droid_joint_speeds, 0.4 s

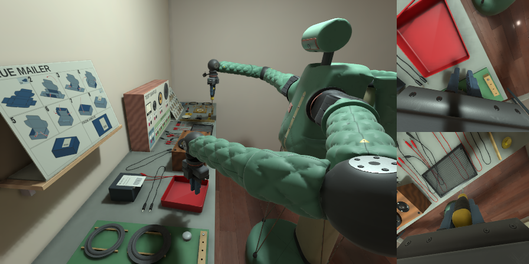R joints 119 84 -108 118 -82 98 -127, 591 -532 1138, 0 1 -100, -33 -94 -1, 29. L joints 102 70 -116 127 -96 75 -75, 589 353 927, 0 0 -100, -74 67 0, 17. Torso joints 691. Base. Camera 496 952 1443, 13 -91 -40, -99 -14 1

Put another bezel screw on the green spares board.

[-0.01, 0.00, 0.00, 0.00, 0.00, 0.00, 0.00, 0.83, 0.00, -0.47, 0.14, -0.11, 0.15, 0.02, 0.32, 0.85, 0.003, 0.000, 0.000, 0.000]
